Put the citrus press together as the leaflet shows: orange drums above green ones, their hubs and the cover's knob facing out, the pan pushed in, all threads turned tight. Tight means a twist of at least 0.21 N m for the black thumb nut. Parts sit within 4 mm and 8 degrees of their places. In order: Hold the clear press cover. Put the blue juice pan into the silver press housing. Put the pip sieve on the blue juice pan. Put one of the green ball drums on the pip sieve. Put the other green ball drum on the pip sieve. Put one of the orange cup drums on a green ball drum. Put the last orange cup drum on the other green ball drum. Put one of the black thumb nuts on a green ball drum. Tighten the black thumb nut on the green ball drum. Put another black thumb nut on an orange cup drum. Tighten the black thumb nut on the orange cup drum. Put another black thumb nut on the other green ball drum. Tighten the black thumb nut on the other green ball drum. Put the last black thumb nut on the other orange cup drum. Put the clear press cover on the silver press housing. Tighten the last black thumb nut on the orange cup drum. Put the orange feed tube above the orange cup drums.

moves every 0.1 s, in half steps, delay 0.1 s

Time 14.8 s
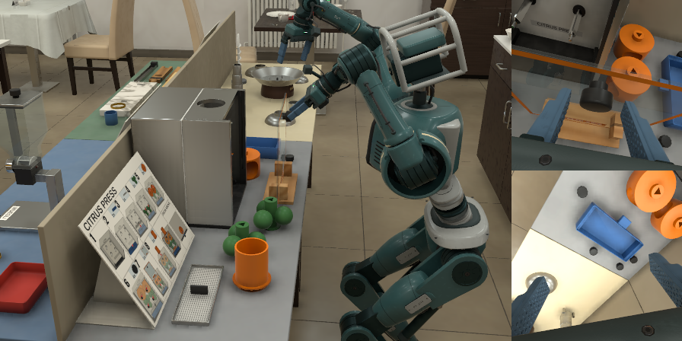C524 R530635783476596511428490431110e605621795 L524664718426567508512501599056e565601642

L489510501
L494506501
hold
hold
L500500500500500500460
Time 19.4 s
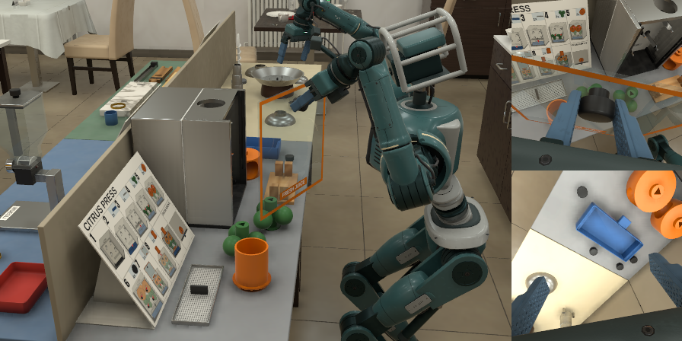C524 R530635783476596511428490431110e605621795 L524613589441568544560501580035e582643547

hold
hold
hold
L503496501
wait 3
R500496500 L500492500e506494499
R500484500e502484499 L500480500e504480500
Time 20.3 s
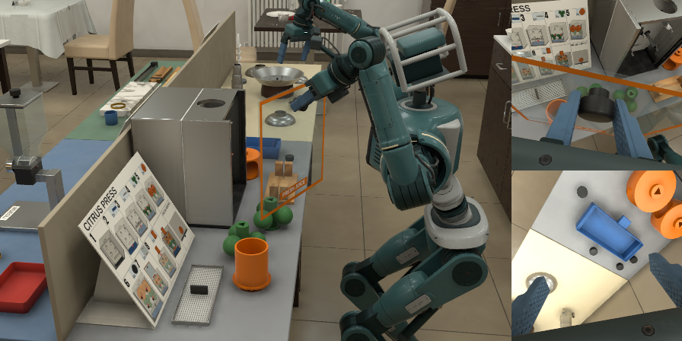C524 R530635783476596511428491431110e605621795 L524613590441568544560501580035e582643547

R500468500e502468499 L501464502e500466500
R501454502e499458498 L501454502e498456501
R501448502e498454496 L502448499e497452504
R500454500e499456498 L502450499e499454503
R500458500e500458500 L500454500e500456500
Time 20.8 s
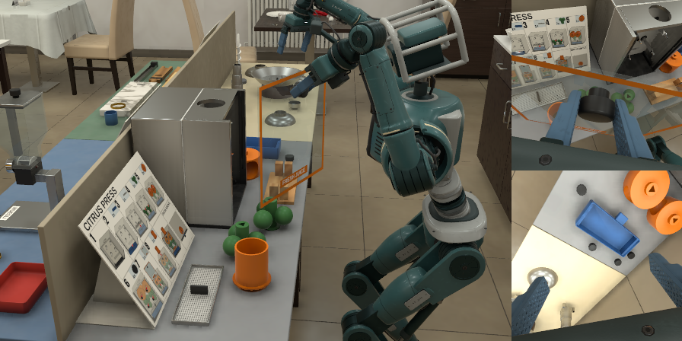C524 R530625783476596511428490431110e605613794 L524603590441568544560501580035e582634547

R500458500e501458502 L501456502e500458500
R500458500e501458502 L503456501e500458500
R500466500e502462504 L502462499e504462498
R501478502e505472504 L500476500e504474495
hold
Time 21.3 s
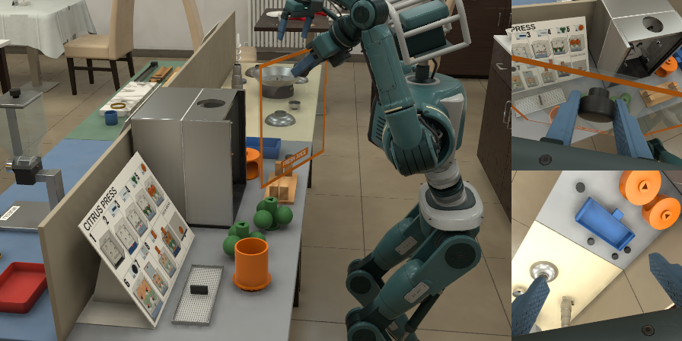C524 R530614783476596511428490431110e605601795 L524592590441568544560501580035e582622547

hold
hold
hold
hold
hold
L502496499 B499502501
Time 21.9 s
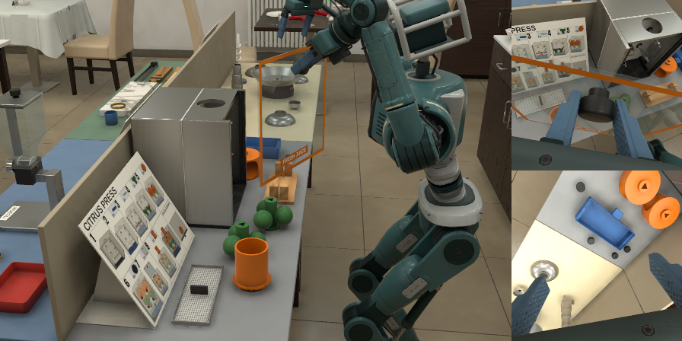C524 R530613783476596511428490431110e605600795 L523591590441568544560501580035e583621547

B499503502
hold
hold
hold
hold
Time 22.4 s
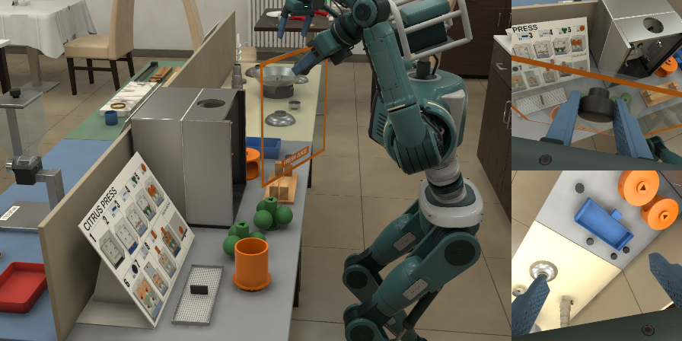C524 R530613782476596511429491431110e605600794 L524591588441568543560501580035e583621546

hold
hold
R500500500
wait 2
R497512499498512501460
R490524499496526502460
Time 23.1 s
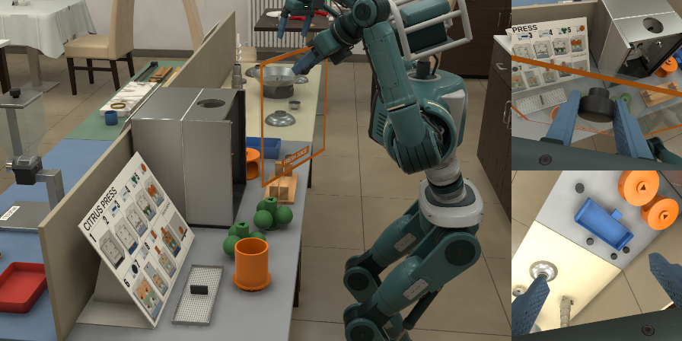C524 R530613782476596511429490431110e605600794 L524591588441568543560501580035e583621546

R484534500494540501460
R481542499492548502462
R478546498493552504500e482514505
R478546498494554506500
R477546496494554506500
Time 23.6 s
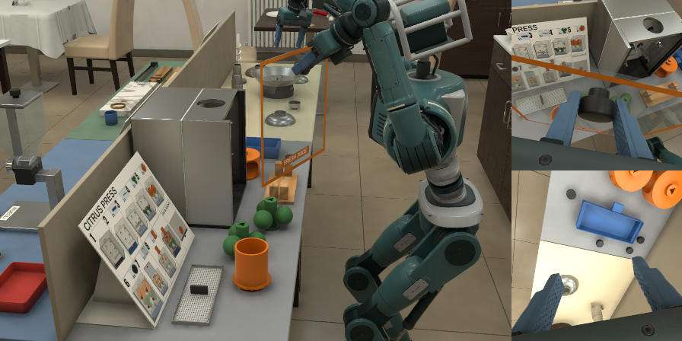C524 R525623781479597515408486462071e602602795 L524591588441568543560501580035e583621546

R477544496494554506500
R478544494494552506500
R478544494494552506500
R477544495495554507500
R477544495497554506500
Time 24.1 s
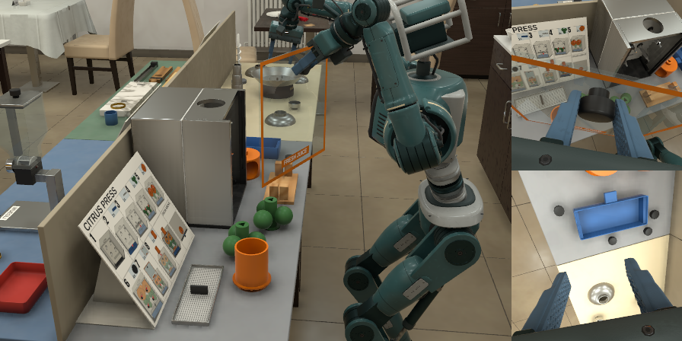C524 R519635780483597519403480512060e597603794 L524591589441568543560501580035e583621546

R478544494497552506500
R477544495496554509500
R477544495497554511500
R478544494499552510500e471512493
R478542494499552510500e469522497
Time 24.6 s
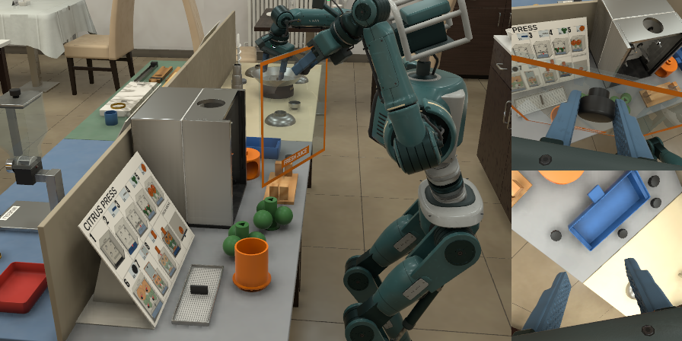C524 R512648778487596524423475559060e590604792 L524591589441568543560501580035e583621546

R477544496497554511500e469520497
R479546495499552510500
R478544494500552512500
R478544494501554513500
R479544495501552513500e471524493
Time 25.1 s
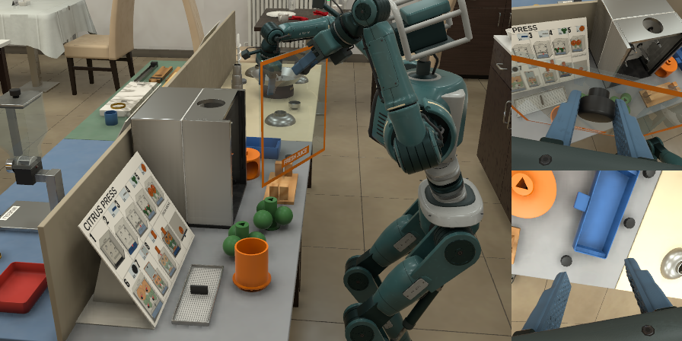C524 R506660777491595529463470588060e581608790 L524591589441568543560501580035e583621546

R480546497500552512500
R480546497501552513500
R479544495501552515500
R480546497501552515500
R481546499503552514500
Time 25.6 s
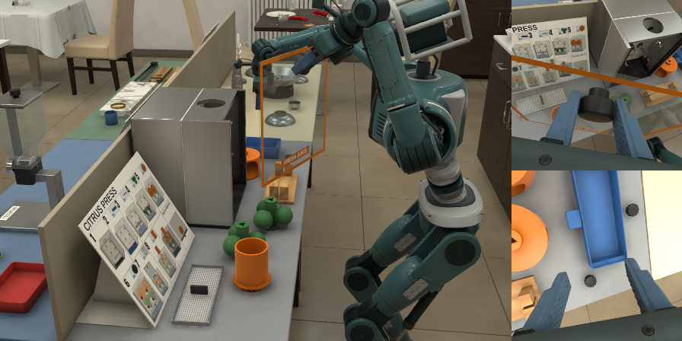C524 R500672775494594533513468594060e573613786 L524591589441568543560501580035e583621546

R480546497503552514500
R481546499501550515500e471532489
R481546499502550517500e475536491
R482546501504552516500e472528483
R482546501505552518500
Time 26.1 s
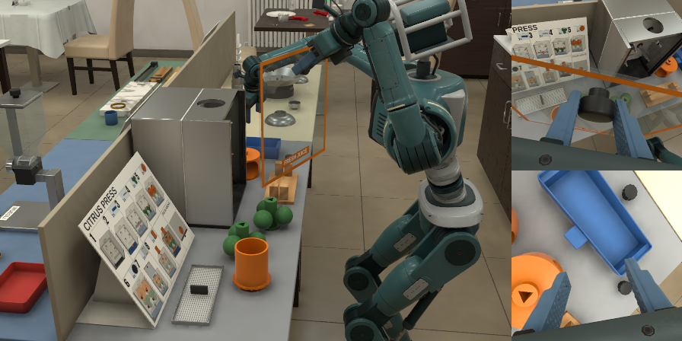C524 R495685775498593537560471575060e565620782 L524591589441568543560501580035e583621546

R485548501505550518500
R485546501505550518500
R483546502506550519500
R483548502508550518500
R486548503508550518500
